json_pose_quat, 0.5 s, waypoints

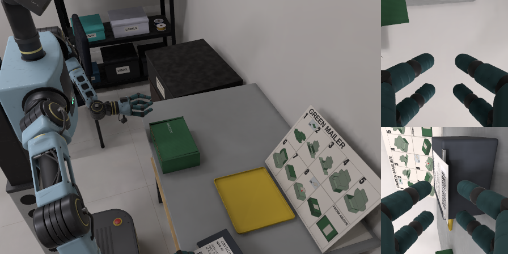R 374 -512 862, 96 18 -21, -20 -4 -98, 25, tips 18 -20 131, 19 20 131, -19 20 131, -19 -20 131. L 392 222 911, 100 3 -9, -2 100 8, 20, tips 18 18 131, 19 -18 131, -19 -18 131, -19 18 131. Base. Camera 254 -968 1815, 20 72 -66, 96 -28 -2
{"right": {"position": [0.374, -0.512, 0.862], "rotation": [0.486, -0.599, 0.495, -0.401], "gripper": 0.025, "thumb": [0.018, -0.020, 0.131], "index": [0.019, 0.020, 0.131], "middle": [-0.019, 0.020, 0.131], "ring": [-0.019, -0.020, 0.131]}, "left": {"position": [0.392, 0.222, 0.911], "rotation": [0.673, 0.020, 0.739, 0.035], "gripper": 0.020, "thumb": [0.018, 0.018, 0.131], "index": [0.019, -0.018, 0.131], "middle": [-0.019, -0.018, 0.131], "ring": [-0.019, 0.018, 0.131]}, "base": [0.000, 0.000, 0.000]}

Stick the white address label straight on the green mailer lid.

{"right": {"position": [0.389, -0.510, 0.857], "rotation": [0.484, -0.598, 0.497, -0.401], "gripper": 0.009, "thumb": [0.018, -0.011, 0.131], "index": [0.019, 0.013, 0.131], "middle": [-0.019, 0.011, 0.131], "ring": [-0.019, -0.013, 0.131]}, "left": {"position": [0.476, 0.209, 0.947], "rotation": [0.399, 0.296, 0.858, 0.133], "middle": [-0.019, -0.019, 0.132]}}
